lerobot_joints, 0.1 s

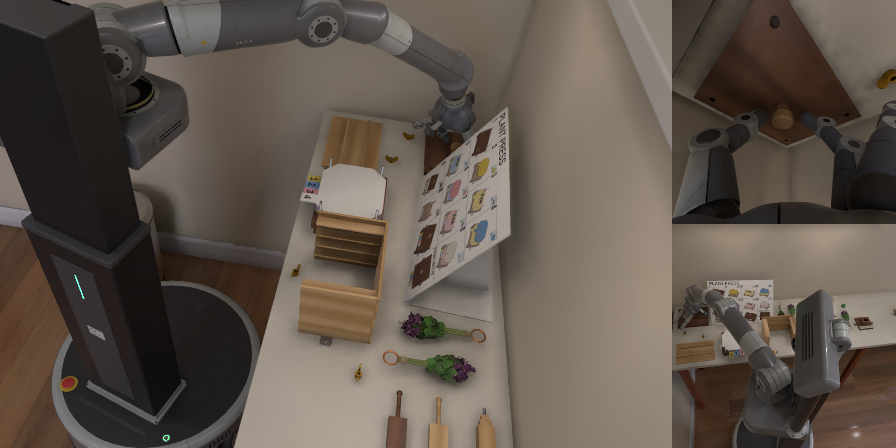R joints 47 79 7 43 -12 46 -122, 671 -567 43, 30 -16 -94, 46 89 0, 46, tips 0 -36 176, 30 124 157, 0 33 178, -30 125 157. Torso joints 856. Base. Camera -655 -749 1006, 65 25 -71, 43 -90 9
{"j1.pos": 47.4, "j2.pos": 79.1, "j3.pos": 7.0, "j4.pos": 42.9, "j5.pos": -12.3, "j6.pos": 45.6, "j7.pos": -121.5, "grip.pos": 30, "thumb_x.pos": 0.0, "thumb_y.pos": -35.6, "thumb_z.pos": 176.0, "index_x.pos": 30.3, "index_y.pos": 124.5, "index_z.pos": 157.2, "middle_x.pos": 0.0, "middle_y.pos": 33.5, "middle_z.pos": 177.8, "ring_x.pos": -30.3, "ring_y.pos": 124.6, "ring_z.pos": 156.8, "t1.pos": 855.8, "forward.pos": 0.0, "left.pos": 0.0, "turn_left.pos": 0.0}

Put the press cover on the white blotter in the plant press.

{"j1.pos": 47.4, "j2.pos": 79.3, "j3.pos": 7.0, "j4.pos": 42.8, "j5.pos": -12.2, "j6.pos": 45.2, "j7.pos": -121.5, "grip.pos": 30, "thumb_x.pos": 0.0, "thumb_y.pos": -35.3, "thumb_z.pos": 176.0, "index_x.pos": 30.3, "index_y.pos": 124.4, "index_z.pos": 157.3, "middle_x.pos": 0.0, "middle_y.pos": 33.0, "middle_z.pos": 177.8, "ring_x.pos": -30.3, "ring_y.pos": 124.6, "ring_z.pos": 156.7, "t1.pos": 855.8, "forward.pos": 0.0, "left.pos": 0.0, "turn_left.pos": 0.0}
